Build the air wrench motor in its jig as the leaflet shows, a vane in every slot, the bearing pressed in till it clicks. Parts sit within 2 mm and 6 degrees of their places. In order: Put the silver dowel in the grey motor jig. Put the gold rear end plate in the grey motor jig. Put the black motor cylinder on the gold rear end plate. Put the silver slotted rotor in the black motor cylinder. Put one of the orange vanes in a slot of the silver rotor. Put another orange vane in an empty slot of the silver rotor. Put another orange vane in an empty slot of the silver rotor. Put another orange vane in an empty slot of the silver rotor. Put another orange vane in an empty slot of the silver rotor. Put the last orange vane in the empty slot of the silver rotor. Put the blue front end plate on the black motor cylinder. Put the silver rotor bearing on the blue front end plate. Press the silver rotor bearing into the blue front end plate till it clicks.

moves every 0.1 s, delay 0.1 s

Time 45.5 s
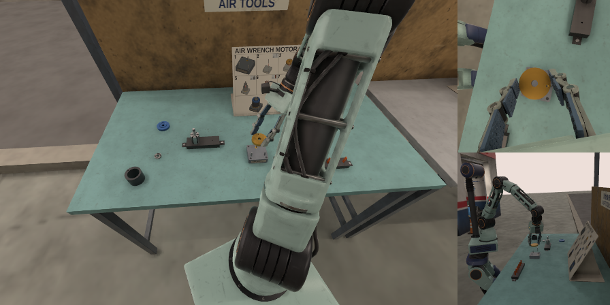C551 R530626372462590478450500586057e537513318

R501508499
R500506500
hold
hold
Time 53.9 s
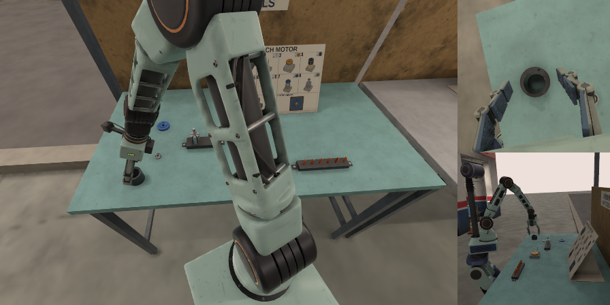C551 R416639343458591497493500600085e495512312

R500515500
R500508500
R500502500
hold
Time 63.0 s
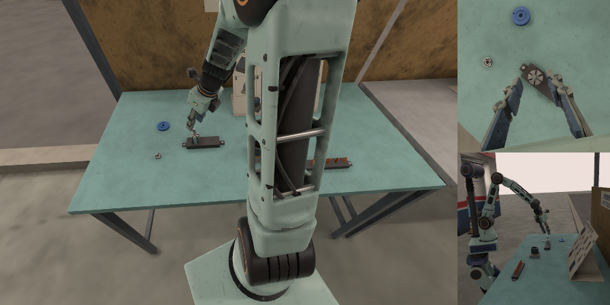C551 R469621385465591523555500583045e514504302

hold
hold
hold
hold
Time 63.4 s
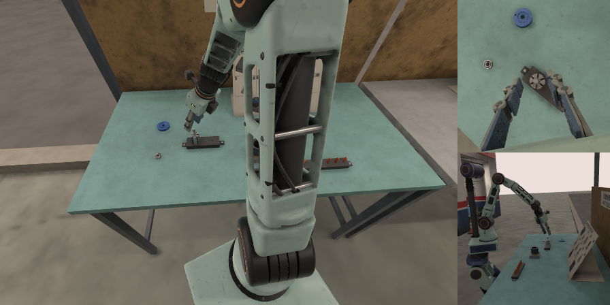C551 R467622385464590523555500584045e514504304

R500507501500500500483
R500514501
R500517500
R501515500
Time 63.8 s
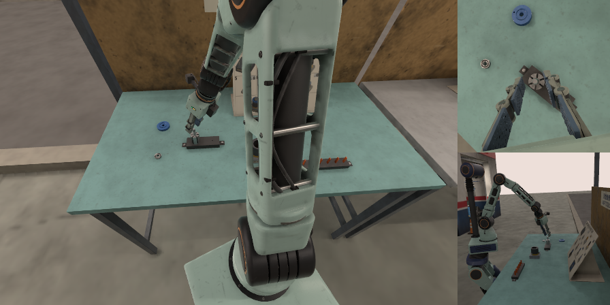C551 R467626385464590523555500584032e514505306

R501514500
R500513500
R500508499
hold
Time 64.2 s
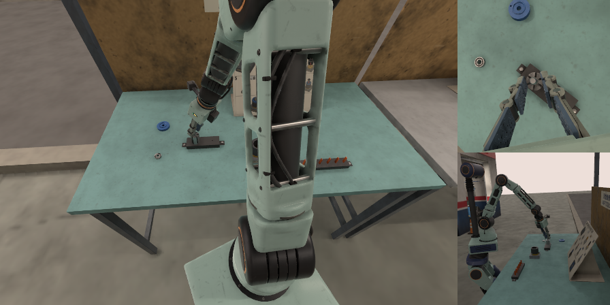C551 R468632385464590523554500584028e514507311

hold
R500500500500500500472
hold
hold
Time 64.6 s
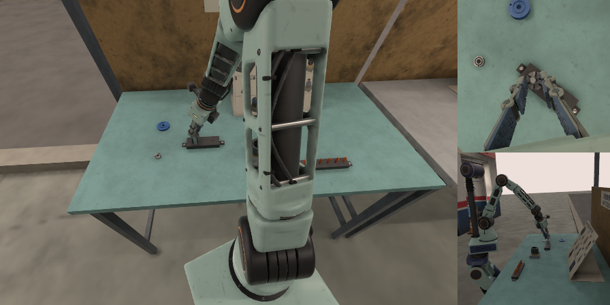C551 R468633385464590523554500584016e514507311

hold
hold
hold
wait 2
R500489500
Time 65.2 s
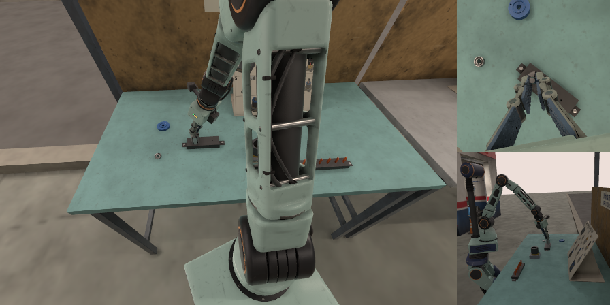C551 R468633385464590523555500584011e514507311

R501478500
R507470498
R516469497
R530474494
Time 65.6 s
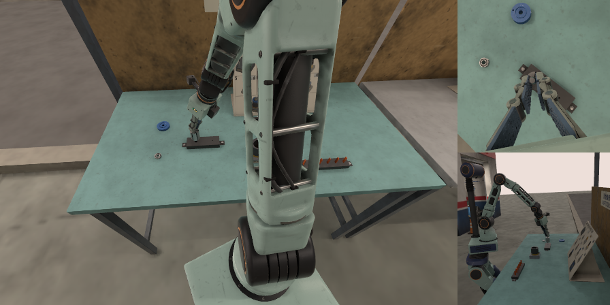C551 R470623385464590523555500584011e515504302

R541482490
R548488488
R551491488
R552492488
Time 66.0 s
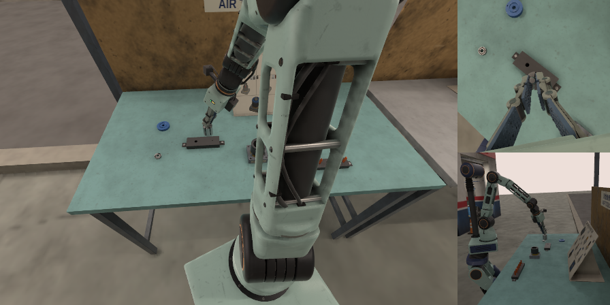C551 R485616381464590523555500584011e519501295

R552492488
R552492488
R553492488
R552492487
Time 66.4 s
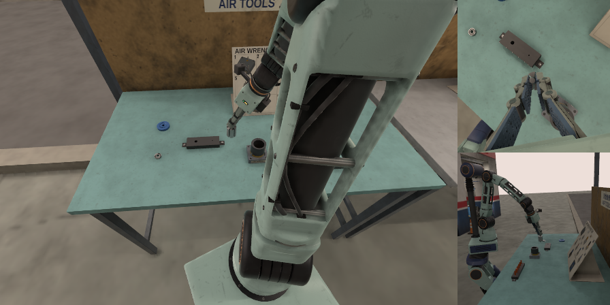C551 R508613376464590523555500584011e523500289

R549493488
R537500491
R525507495
R512507498
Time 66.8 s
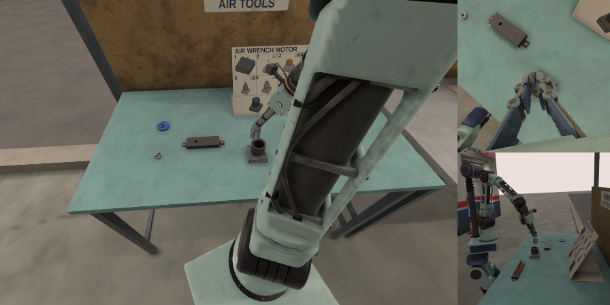C551 R529611371463590523555500584011e526500288

hold
hold
hold
hold
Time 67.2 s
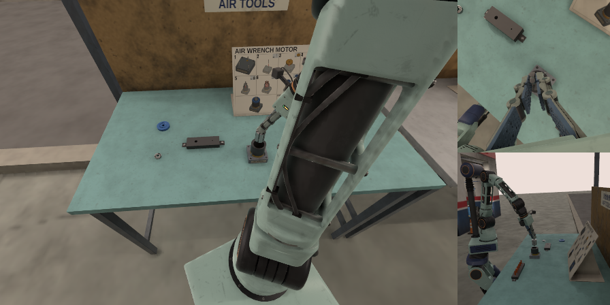C551 R531613370464590523555500584011e526500289

R500505499
R500510498500501500500
R500512498
R500511498
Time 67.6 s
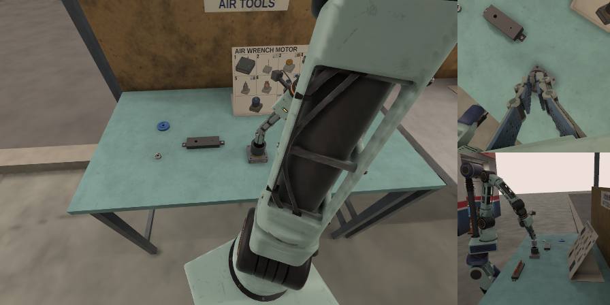C551 R531616370464590523555500583011e527500290

R501510499
R501509500
R500505500
hold
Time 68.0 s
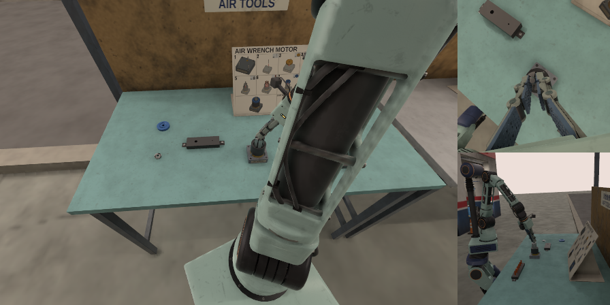C551 R531620370464590523555500583011e528501293

hold
hold
R500506500
R500512501
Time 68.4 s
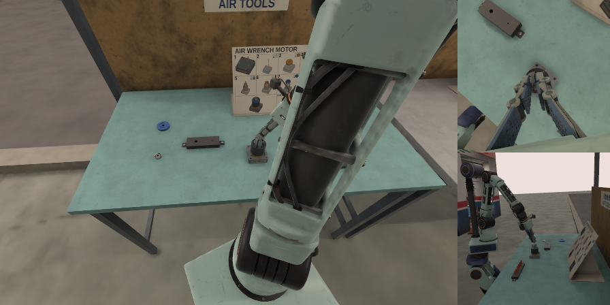C551 R531621370464590523555500583011e528501294

R500514501
R501512501e507503507
R501508500
R501505500
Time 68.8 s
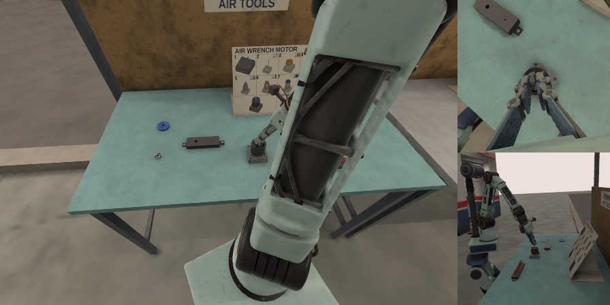C551 R531627370464590523555501583011e530502297

hold
hold
hold
R500502500
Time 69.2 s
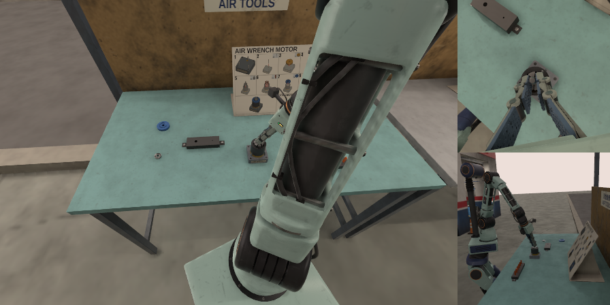C551 R531628370464590523555500583011e530503298

R500504500
R500503500
R500501500500500500517
hold
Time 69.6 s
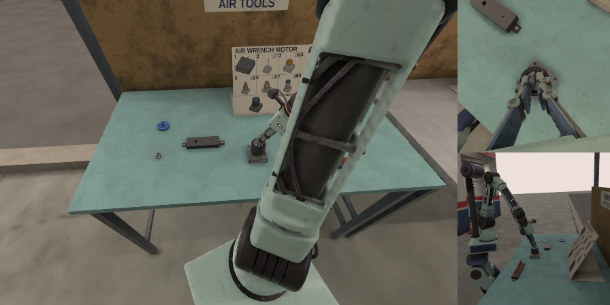C551 R531629370464590523555500583011e531503299

hold
hold
hold
hold
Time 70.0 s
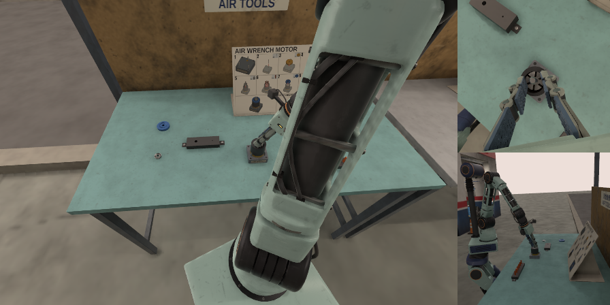C551 R531629370464590523555501583028e531503299

R500488500
R501477499500499500496
R505475498499492499500
R510481497498484497500
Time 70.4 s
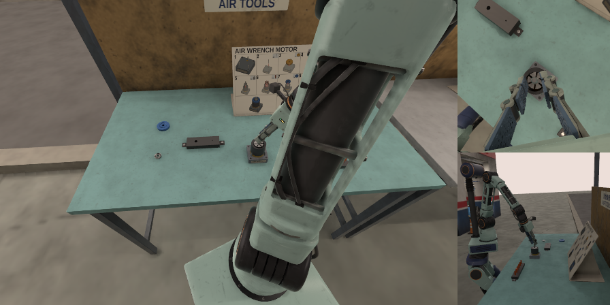C551 R532622370464591523553500585024e529502295

R516491496498476495500
R519501494498470494500
R521506494498468493500
R521506494499467492500
